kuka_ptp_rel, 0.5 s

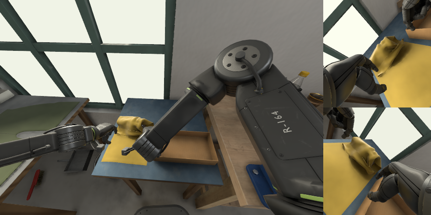R joints 114 0 -123 124 -126 73 -49, 403 49 82, 9 -1 -100, 99 8 8, 25, tips 13 13 104, 13 65 105, 5 37 62, -8 34 56, -18 33 50. L joints 92 78 -111 139 38 -52 62, 427 224 81, 9 -1 -100, -95 30 -9, 25, tips 12 -13 104, 13 -66 105, 5 -36 62, -8 -34 55, -18 -33 50. Torso joints 667. Base. Camera 139 -1 542, 73 -3 -69, -4 -100 0

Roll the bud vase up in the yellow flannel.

R: PTP_REL {A1 -0.38, A2 0.35, A3 -0.46, A4 -1.07, A5 -0.12, A6 -1.05, A7 -0.97}
L: PTP_REL {A1 -0.08, A2 -1.06, A3 0.00, A4 -1.39, A5 0.65, A6 0.40, A7 -0.22}
L: GRIP(25.4)
SET_base({forward -75.6, left 5.9, turn_left -2.49})
